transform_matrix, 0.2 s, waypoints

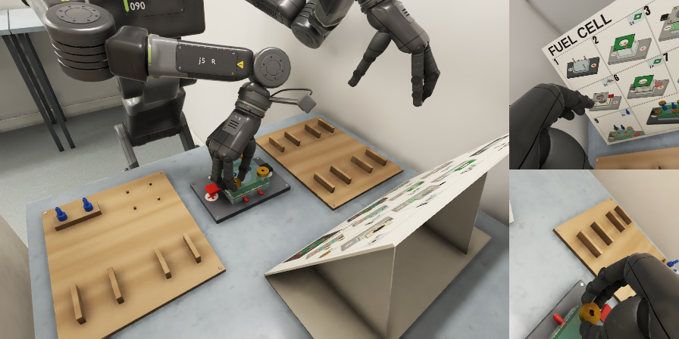R 519 -32 59, 1 0 -100, 26 -97 0, 17, tips 13 31 124, 25 61 125, 7 65 126, -10 42 57, -22 41 52. L 619 225 234, 0 -1 -100, -94 -33 0, 96, tips 15 12 123, 21 -106 124, 4 -106 125, -13 -107 122, -28 -105 102. Base. Camera 889 -249 446, -63 45 -64, 56 83 3
right matrix: 0.966 0.259 0.005 0.519 0.259 -0.966 0.003 -0.032 0.006 -0.002 -1.000 0.059; gripper: 0.017; thumb: 0.013 0.031 0.124; index: 0.025 0.061 0.125; middle: 0.007 0.065 0.126; ring: -0.010 0.042 0.057; little: -0.022 0.041 0.052
left matrix: 0.335 -0.942 -0.002 0.619 -0.942 -0.334 -0.006 0.225 0.005 0.004 -1.000 0.234; gripper: 0.096; thumb: 0.015 0.012 0.123; index: 0.021 -0.106 0.124; middle: 0.004 -0.106 0.125; ring: -0.013 -0.107 0.122; little: -0.028 -0.105 0.102
base: 0.000 0.000 0.000

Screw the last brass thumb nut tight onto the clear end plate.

right matrix: 0.922 0.386 -0.001 0.517 0.386 -0.922 0.002 -0.033 0.000 -0.003 -1.000 0.059; thumb: 0.012 0.031 0.124; index: 0.025 0.062 0.124; middle: 0.007 0.066 0.126; ring: -0.010 0.041 0.057; little: -0.021 0.041 0.052
left matrix: 0.335 -0.942 -0.002 0.618 -0.942 -0.335 -0.005 0.225 0.004 0.003 -1.000 0.235; ring: -0.013 -0.106 0.122
